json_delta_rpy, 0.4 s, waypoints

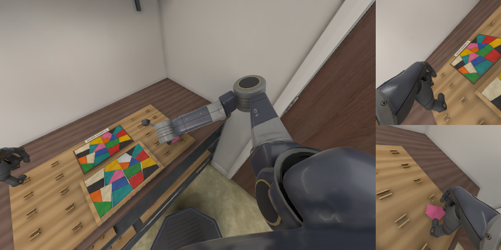R 495 -81 874, 9 11 -99, 77 -64 0, 32, tips 16 15 109, 16 79 109, 6 44 74, -10 40 66, -21 39 60. L 432 421 1007, 0 -1 -100, -98 -20 0, 31, tips 16 -15 108, 16 -79 108, 6 -43 74, -10 -40 66, -22 -39 59. Base. Camera 106 -25 1420, 61 -22 -76, -34 -94 0

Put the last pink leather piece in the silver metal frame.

{"right": {"position": {"x": 0.0, "y": -0.3, "z": -26.8}, "rotation": {"roll": 0.0, "pitch": 0.1, "yaw": 0.1}, "thumb": {"thumb_x": 0.0, "thumb_y": -0.2, "thumb_z": 0.0}, "index": {"index_x": -0.5, "index_y": 0.0, "index_z": -0.2}, "middle": {"middle_x": 0.0, "middle_y": 0.0, "middle_z": -0.5}, "little": {"little_x": 0.2, "little_y": 0.0, "little_z": 0.1}}, "left": {"position": {"x": -0.1, "y": 0.1, "z": 0.0}, "thumb": {"thumb_x": -0.4, "thumb_y": -0.1, "thumb_z": -0.2}, "index": {"index_x": -0.2, "index_y": 0.0, "index_z": 0.0}, "middle": {"middle_x": 0.0, "middle_y": 0.0, "middle_z": -0.3}, "ring": {"ring_x": 0.0, "ring_y": 0.0, "ring_z": 0.1}, "little": {"little_x": 0.2, "little_y": 0.0, "little_z": 0.1}}}
